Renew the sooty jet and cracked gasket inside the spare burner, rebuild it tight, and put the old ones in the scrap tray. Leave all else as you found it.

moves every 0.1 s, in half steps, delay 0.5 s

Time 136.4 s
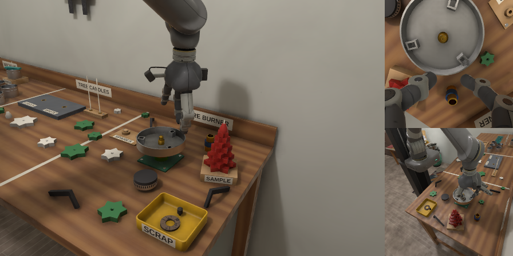C526 R499580432499600502466498594037t500469675i530624657m500529678r470621660e431464371

R505536503
R500532500
R498520499
R497508498500500500500
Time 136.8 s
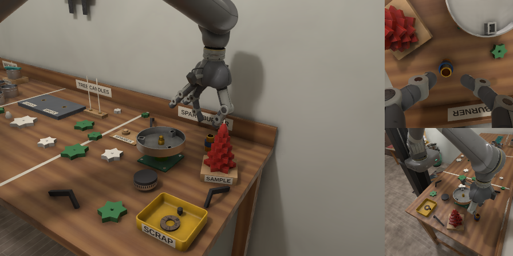C526 R517581440499600500424499565037t500469675i530624657m500529678r470622660e446479377

hold
hold
R499512502
R499526502
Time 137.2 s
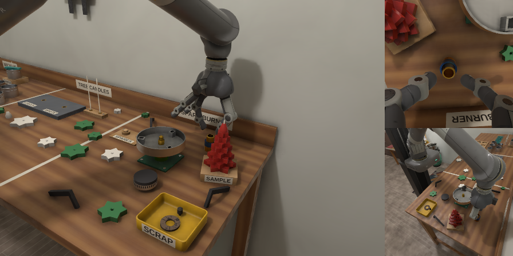C526 R519588441500600500422500562037t500469675i530624657m500529678r470622660e449484379

R500530500
R498524499
R498514499
R498504499
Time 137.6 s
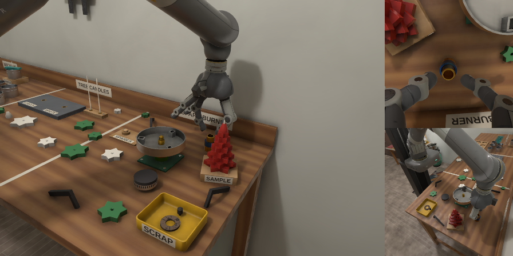C526 R519589441500600500422500562037t500469675i530624657m500529678r470622660e450484379

hold
hold
hold
Rt500503500m500496500r500503497
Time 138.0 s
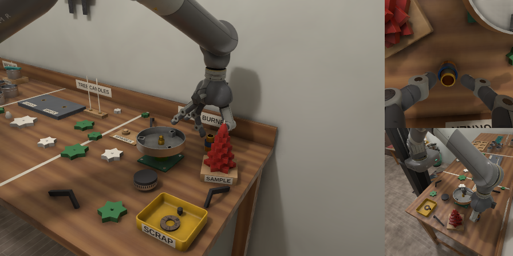C526 R519595441500600499422500562037t500469675i530624657m500529678r470622660e451486380

Rt500504500m500495500
hold
Rt500504500m500495500
Rt500504500m500495500
Rt500504500
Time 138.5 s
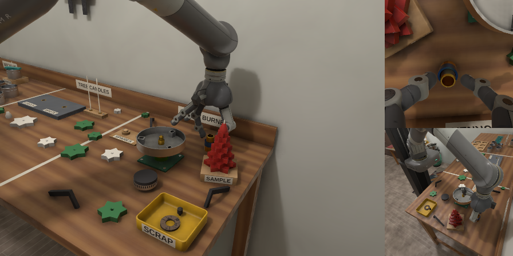C526 R519595441500600500422500562037t500469675i530624657m500529678r470622660e451487380

Rt500504500m500495500
Rt500499500m500495500
Rt500512496i500497502m500481492r500502498
Rt500525489i500494505m500463480r500499501
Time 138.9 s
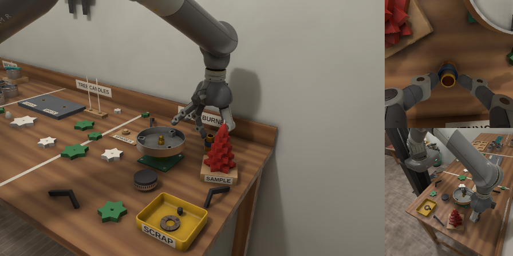C526 R519595441500600500422500562028t500472675i530624657m500524678r470621660e451487380

R498498499t500536481i500492506m500451467r500495504
R498486499t500535482i500492506m500452468r500493505
R497472498500498500500i500492506m500451468r500492506
R486452492500490500500i500492505r500492505
R473432487500480500500i500492505r500492505
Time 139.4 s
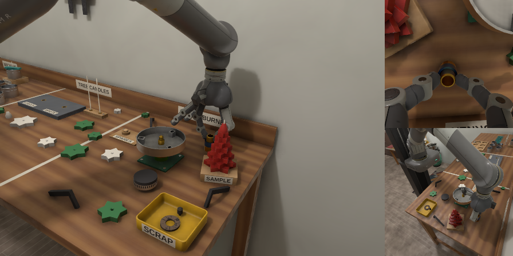C526 R519595441500600500422500562020t500475676i530623658m500518678r470621661e451487380

R447416475500462500500i500492505r500493504
R424414464500442500500i500492505r500492504
R403434453500424500500i500492505r500493504
R389458448499414502500i500491504r500493503
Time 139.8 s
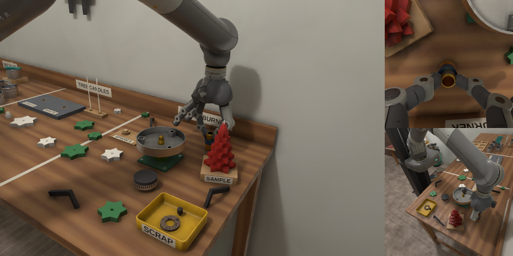C526 R519592441500600500421500562017t500478674i530614665m500518677r470613666e450485379

R396482452499420502500i500493503r500494503
R414494461499434502500
R439500473499454502500
R466502483499474502500
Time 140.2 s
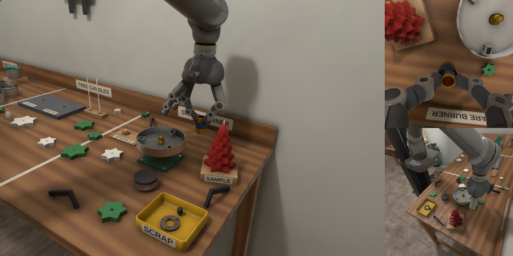C526 R508576436501600500407501536017t500478674i530604671m500518677r470604672e441471371

R484506491
R495510497499498502500
R497518501
R498524499
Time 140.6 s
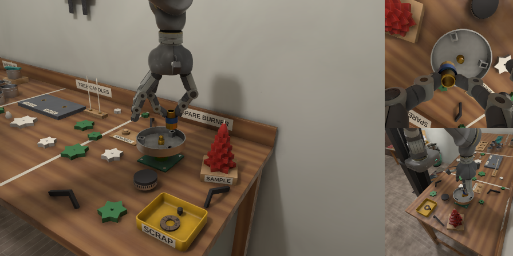C526 R487570426501600501403501478017t500478674i530595676m500518677r470596676e428457358

R498516499
hold
hold
R497504496
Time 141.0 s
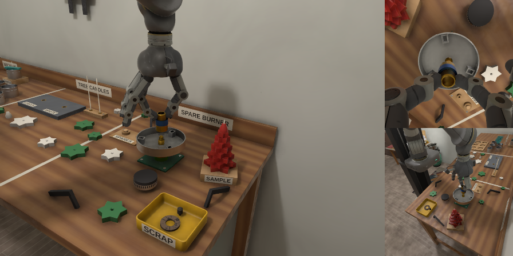C526 R482571424500600500406501466017t500478674i530595676m500518677r470595676e425456356

R497510496
R497516498
R498520499
R500520500
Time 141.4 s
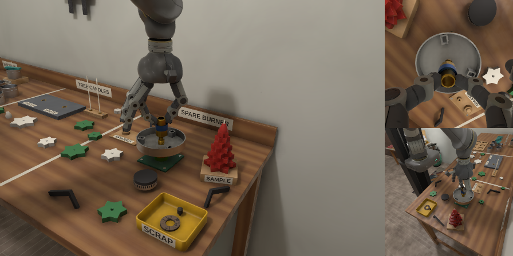C526 R482575424500600500406500466017t500478674i530595676m500518677r470595676e427457357

R500518500
R498510499
hold
hold
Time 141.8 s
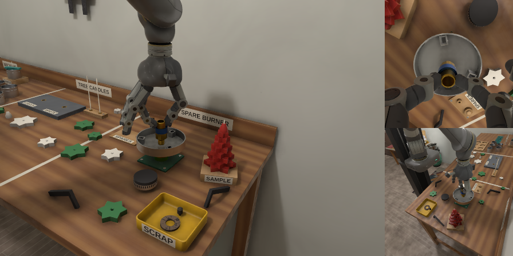C526 R482578424500600500406500466017t500478674i530595676m500518677r470595676e428457357

R498500499501520498500
R498500499501544498500
R498500499500570500500
R497502501500590500500
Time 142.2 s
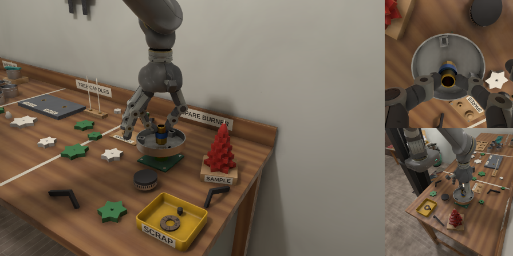C526 R482581424500600500406500466017t500478674i530595676m500518677r470595676e429458358

R497502501501598498500
R497500501501602498500
R497500501500602500500
R497502501498600499500
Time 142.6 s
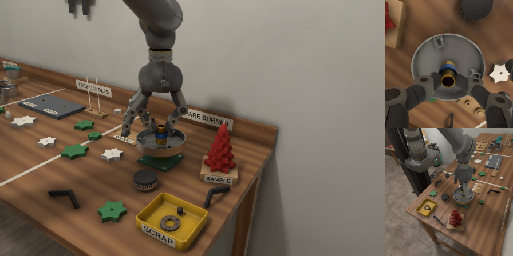C526 R482581424500600500401500489017t500477674i530595676m500518677r470595676e429458359

R497502501498602499500
R497500501501604498500
R497502501501604498500
R497502501500606500500
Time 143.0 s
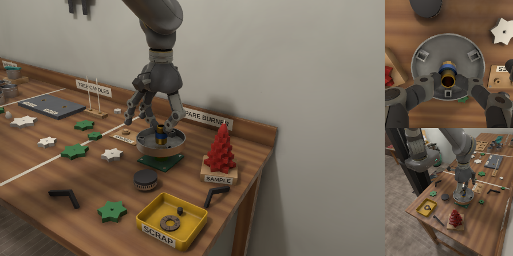C526 R482581424500600500421499562017t500477674i530595676m500518677r470595676e426457362

R497502501499606502500
R497502501500606500500
R497502501500606500500
R497502501500606500500
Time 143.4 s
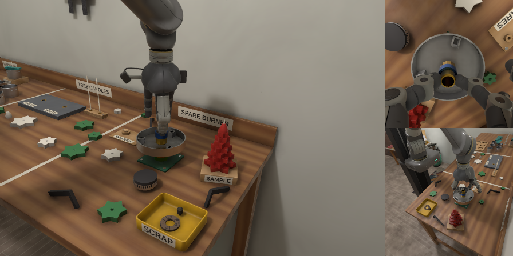C526 R483581424500600501489499599017t500477674i530595676m500518677r470595676e422457366

R497502501499606502500
R497502501499606502500
R497502501500606500500
R497502501500604500500
